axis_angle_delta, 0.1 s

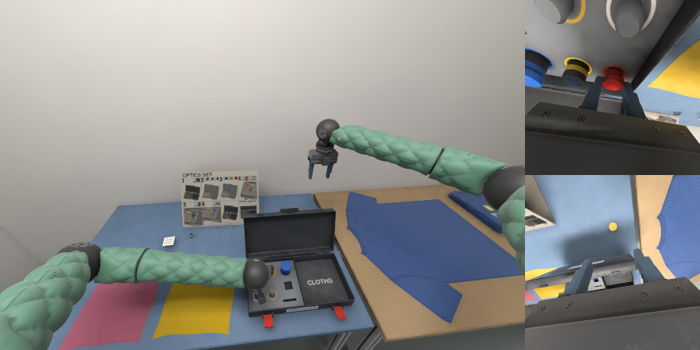R 880 -232 354, 0 0 -100, 12 -99 0, 69. L 609 40 57, 55 3 -83, -6 100 0, 33. Base. Camera 155 1 837, 83 2 -55, 2 -100 0

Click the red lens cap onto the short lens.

right position: 0.0 0.0 0.0
left position: 0.0 0.0 -0.1; rotation: 0.30 0.94 0.14 0.1; gripper: 4.8
base: 0.0 0.0 0.0
